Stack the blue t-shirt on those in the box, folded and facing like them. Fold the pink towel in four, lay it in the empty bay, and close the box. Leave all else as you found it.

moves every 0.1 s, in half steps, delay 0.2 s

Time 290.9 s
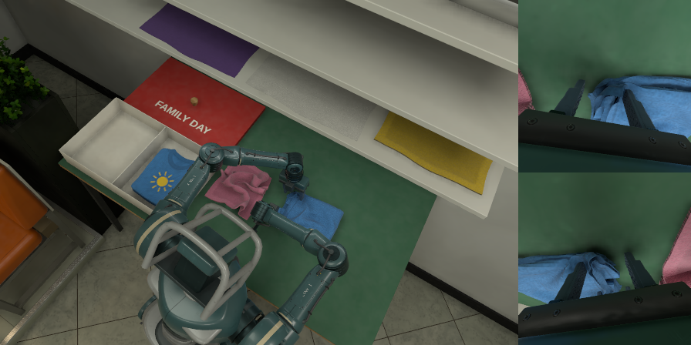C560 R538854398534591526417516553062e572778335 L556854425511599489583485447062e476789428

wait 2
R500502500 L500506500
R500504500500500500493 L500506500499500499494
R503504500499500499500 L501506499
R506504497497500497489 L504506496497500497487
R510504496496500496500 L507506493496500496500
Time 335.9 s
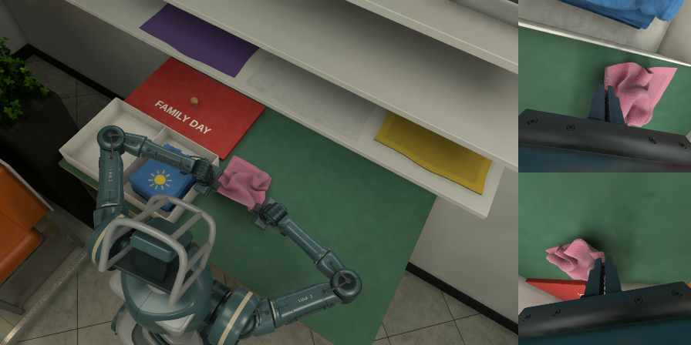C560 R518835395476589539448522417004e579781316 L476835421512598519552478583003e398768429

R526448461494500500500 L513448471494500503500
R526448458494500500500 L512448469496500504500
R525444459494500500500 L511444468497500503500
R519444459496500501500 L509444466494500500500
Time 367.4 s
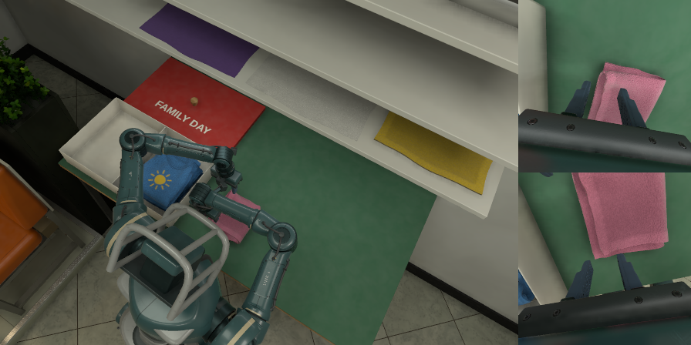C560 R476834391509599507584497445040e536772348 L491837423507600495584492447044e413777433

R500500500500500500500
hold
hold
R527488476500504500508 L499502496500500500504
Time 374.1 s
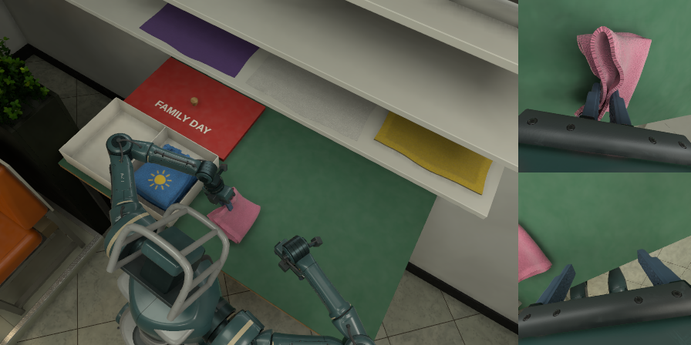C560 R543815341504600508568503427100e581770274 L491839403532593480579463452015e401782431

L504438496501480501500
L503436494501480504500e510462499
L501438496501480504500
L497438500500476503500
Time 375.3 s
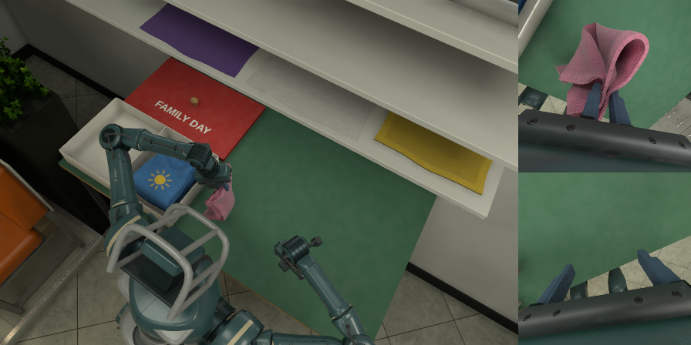C560 R543815341504600508568503427100e581771274 L488801404531595499595469496015e402765429

hold
hold
hold
hold
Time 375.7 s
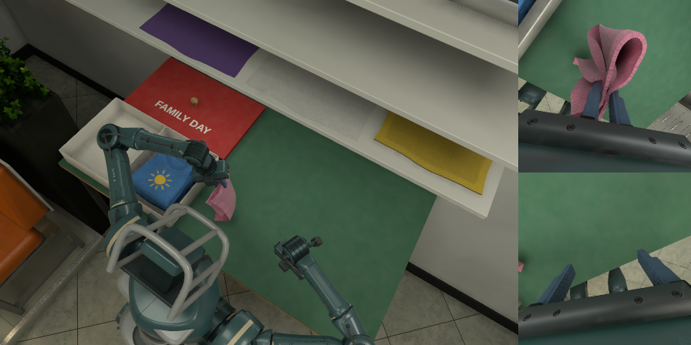C560 R543815341504600508568503427100e581771274 L486798405531595500595469500015e401764428

hold
hold
hold
hold
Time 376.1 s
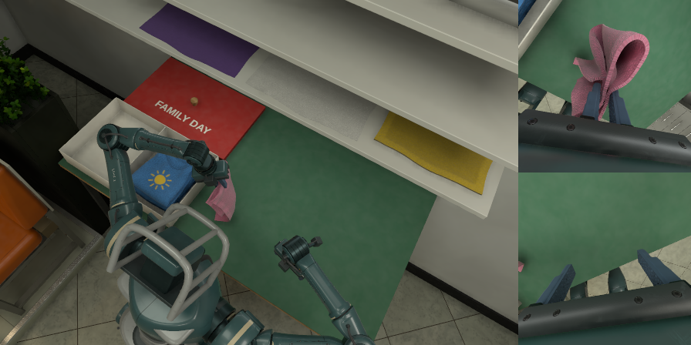C560 R543815341504600508568503427100e581771274 L486798405531595500595469500015e401764428

hold
hold
hold
hold
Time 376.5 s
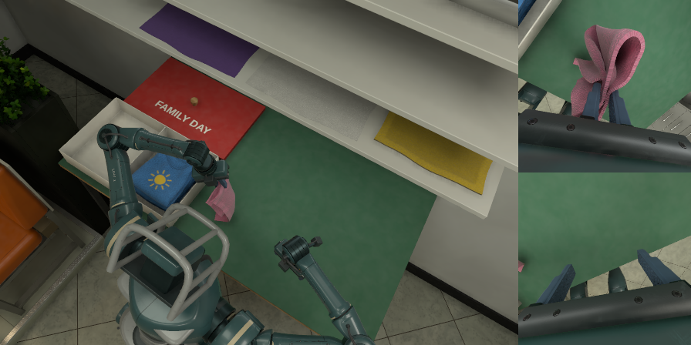C560 R543815341504600508568503427100e581771274 L486798405531595500595469500015e401764428

hold
hold
hold
hold
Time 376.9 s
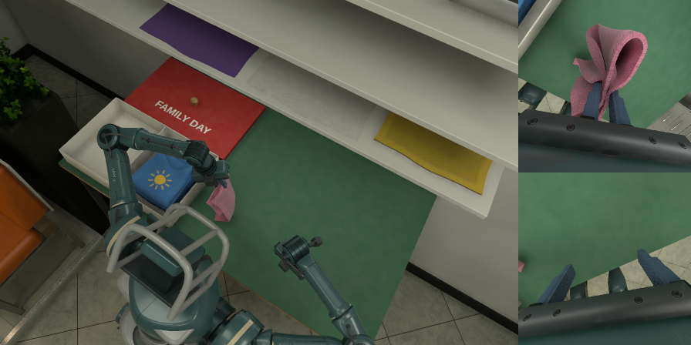C560 R543815341504600508568503427100e581771274 L486798405531595500595469500015e401764428

hold
hold
hold
hold
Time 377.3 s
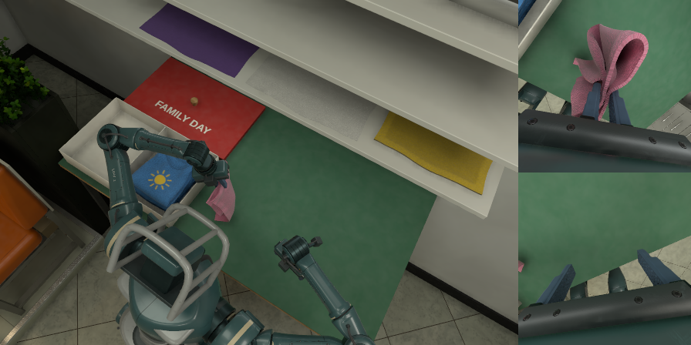C560 R543815341504600508568503427100e581771274 L486798405531595500595469500015e401764428

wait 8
L501500501501502501500
L509502497500506503500
L517506495500512506500
L528510492501520507500e542486504
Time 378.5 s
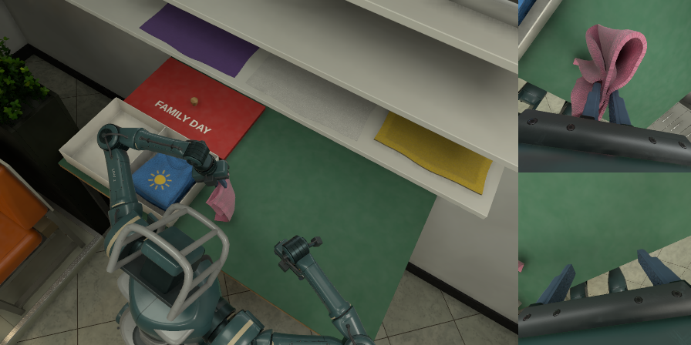C560 R543815341504600508568503427100e581771274 L486798405530595500595470500015e401764428

L537512489501526510500
L537516487503528511500
L536520485503528511500
L536522485504528510500
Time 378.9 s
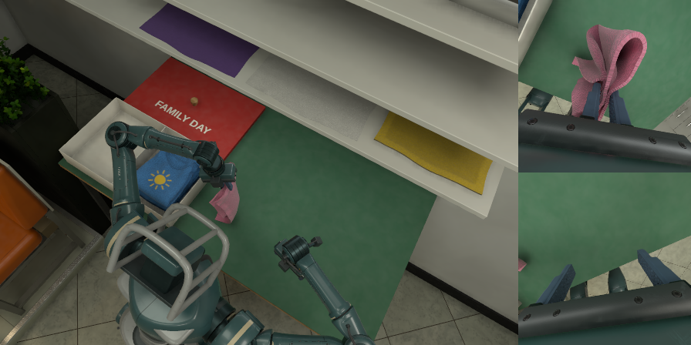C560 R543815341504600508568503427100e581771274 L492800403525597497596475487015e409762429

L536522485504526510500
L537524484503522509500
L539526482503516509500
L537528484504514507500
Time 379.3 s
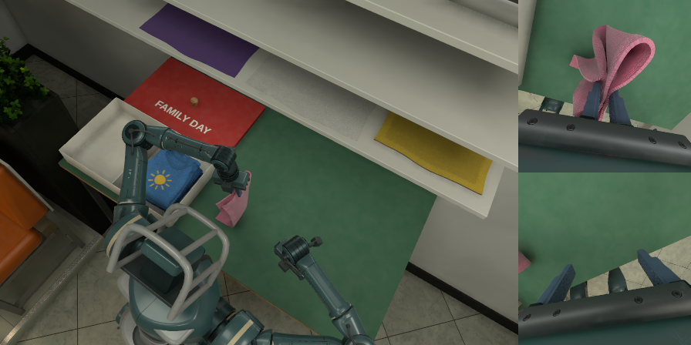C560 R543815341504600508568503427100e581771274 L500805400516599495593483467015e422762430

L536530482504514507500e553498491
L533534482504514507500
L527536485504514507500
L519542490503512506500
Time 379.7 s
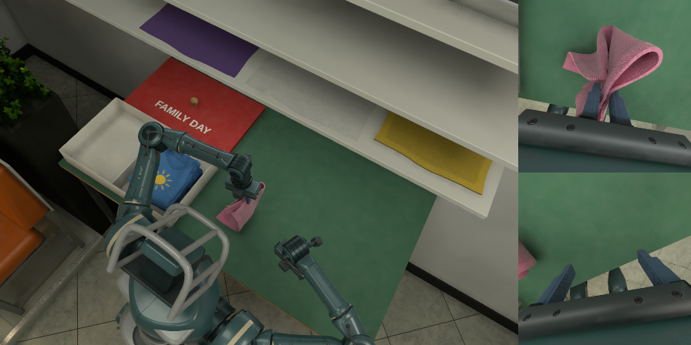C560 R543815341504600508568503427100e581771274 L508811397509600496589490456015e434762429

L510546496501510504500
L503544500500506500500
L499538501
L497526503499500496500
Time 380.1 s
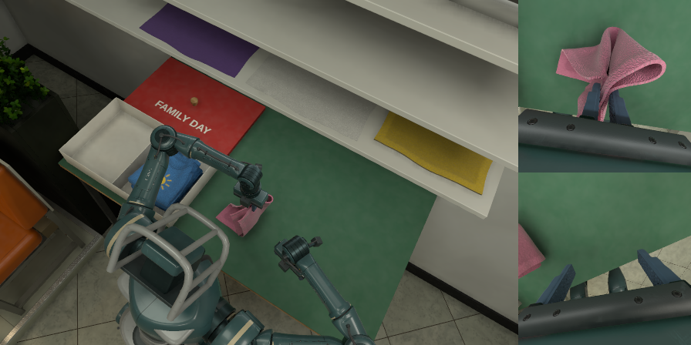C560 R543815341504600508568503427100e581771274 L512820395504600497585496448015e442765428

L499516501
L499508501
hold
L500500500
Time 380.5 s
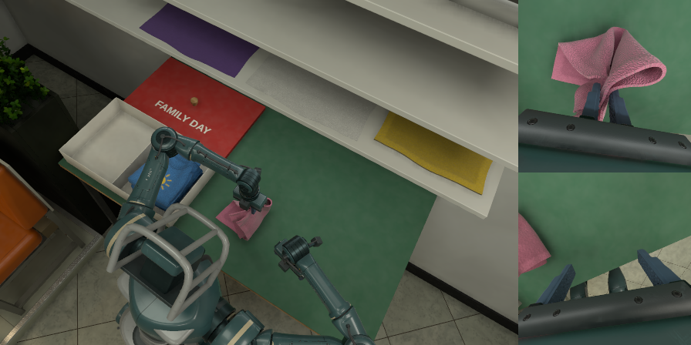C560 R543815341504600508568503427100e581771274 L512826395506600497585493447015e441769429

hold
hold
hold
hold
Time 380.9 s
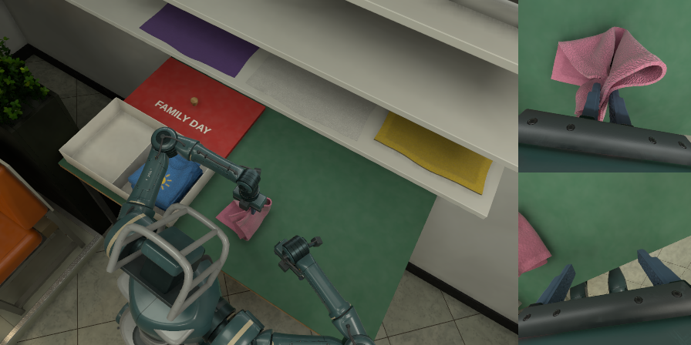C560 R543815341504600508568503427100e581771274 L512826395506600497585493447015e441769429

hold
hold
hold
hold
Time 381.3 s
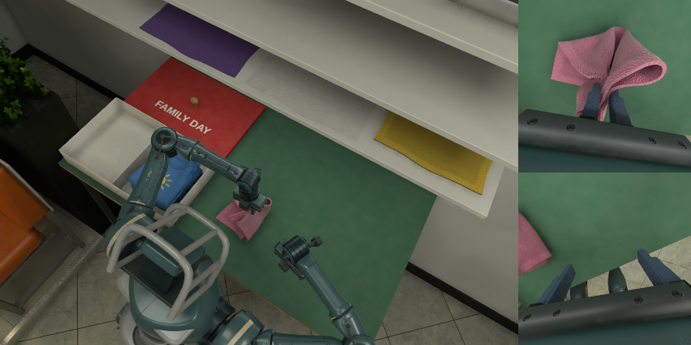C560 R543815341504600508568503427100e581771274 L512826395506600497585493447015e441769429

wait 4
L493504504499500499500
L487508510496502496500e476502507
L479514515493504493500
L473518521493504490500
L471522522493502490500
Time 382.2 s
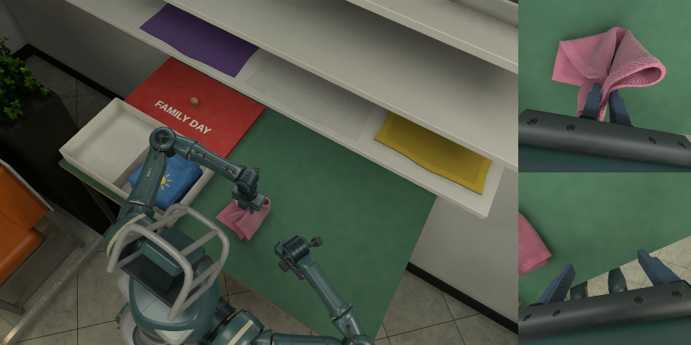C560 R543815341504600508568503427100e581771274 L510827396507600495584492447015e439769430

L473524521493502490500
L474526519493504490500
L474526519495504491500
L476528518495502491500
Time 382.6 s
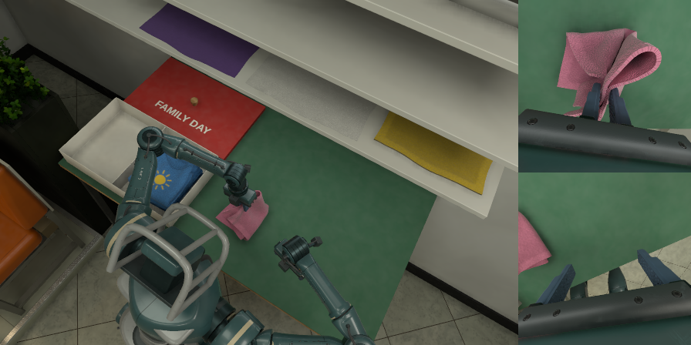C560 R543815341504600508568503427100e581771274 L505832400514598490582483446015e427774432

L476530518495500491500
L477532519495500491500
L480534517495502491500
L483534514496504493500
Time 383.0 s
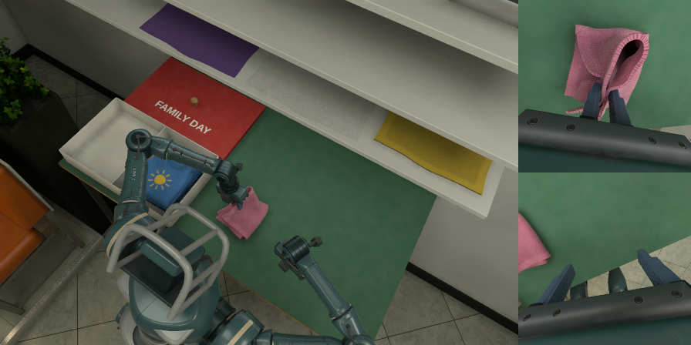C560 R543815341504600508568503427100e581771274 L499838404521597486580475445015e416779433

L483536514496502493500
L487534512493502493500
L490528510494502494500
L494520506497502494500
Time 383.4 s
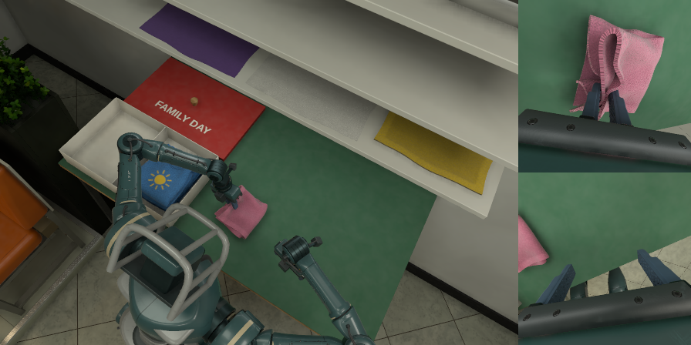C560 R543815341504600508568503427100e581771274 L495845407526595481577468445015e408784432

L497514503
hold
L499502501
Le499490501
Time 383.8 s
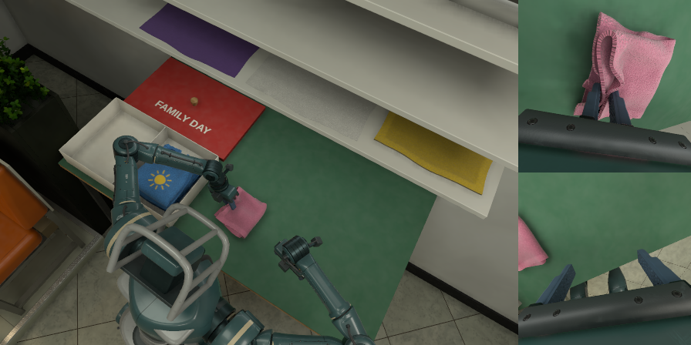C560 R543815341504600508568503427100e581771274 L494850409530593478575463445015e404787432

hold
hold
hold
hold
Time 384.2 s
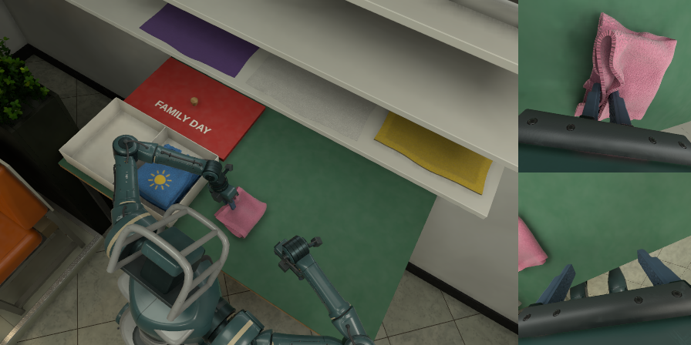C560 R543815341504600508568503427100e581771274 L494850409530593478575463445015e404786432

L500502500499500501510
L500500500499500501509
L500498500500500500500
L500498500501500499497
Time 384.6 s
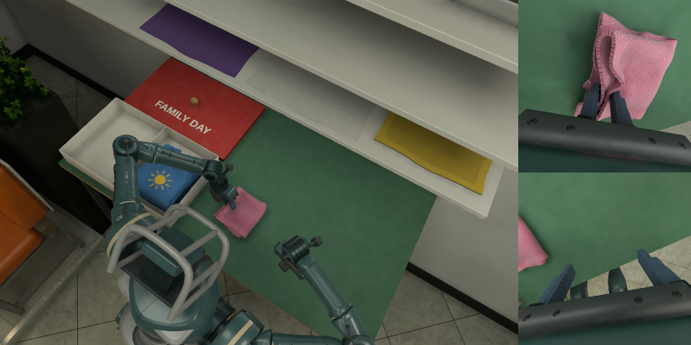C560 R543815341504600508568503427100e581771274 L494850409529593478575463446024e404786432

L500500500500500500490
hold
L500500500500500500506
hold
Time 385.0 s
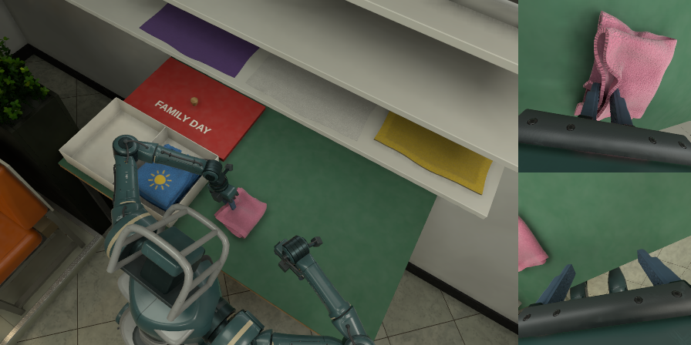C560 R543815341504600508568503427100e581771274 L494850409530593478575463445018e404786432

hold
hold
L500500500500500500507
L497498503503500503500
L491496505504500507500
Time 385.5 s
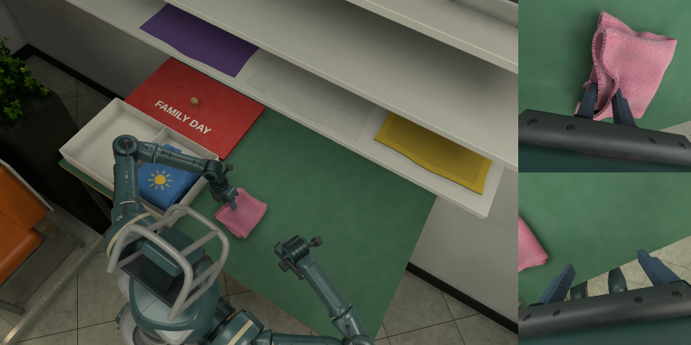C560 R543815341504600508568503427100e581771274 L494850409530593478575463445024e404786432

L484496510507500510500
L477496514510500513500
L473490518512500516500
L474484516512500516505
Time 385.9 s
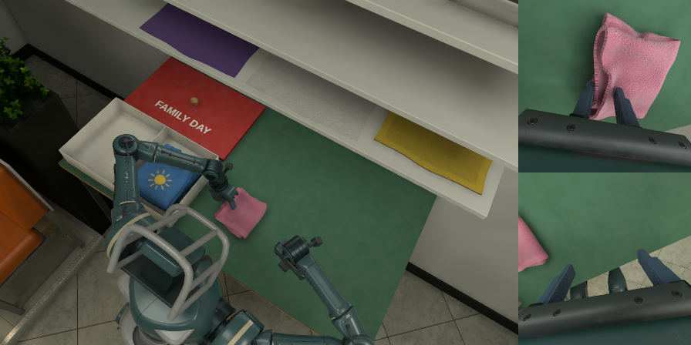C560 R543815341504600508568503427100e581771274 L492849410526595481577468444031e405785432

L480472514511500514500
L487460510510500516506
L497460500508500511500
L507464496507500510507
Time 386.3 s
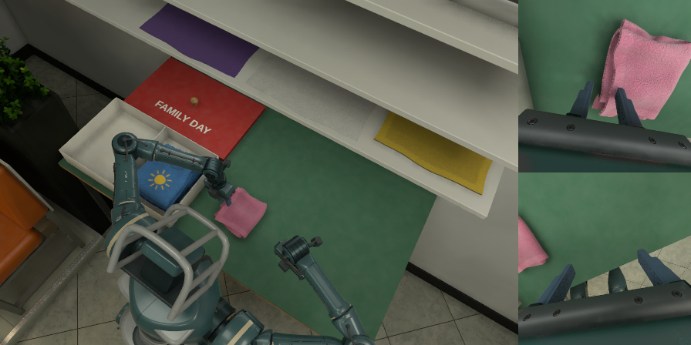C560 R543815341504600508568503427100e581771274 L486846413515598489580482442036e405782432

L519460488508500511500
L530456482511500514505
L540472472512500519500
L549492467514498520504e608474494
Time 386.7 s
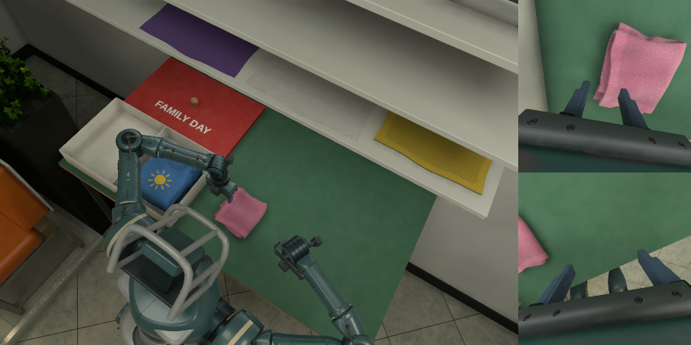C560 R543815341504600508568503427100e581771274 L488837413506600495581492441047e412777433

L554504464514498520500e613474485
L554504464512498516504e606486478
L554504461512500516500e601492472
L553506463511500517500e601494464
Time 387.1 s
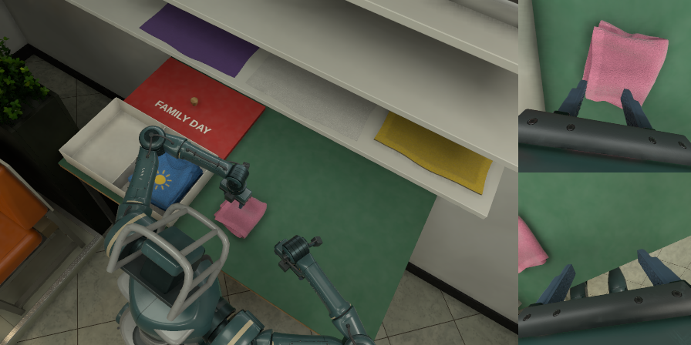C560 R543814341504600508568503427100e581770274 L498833406492600505581510442056e433771431

L552514467512498519500
L549524470514498517500
L537532475510500513500
L524536482507500510503
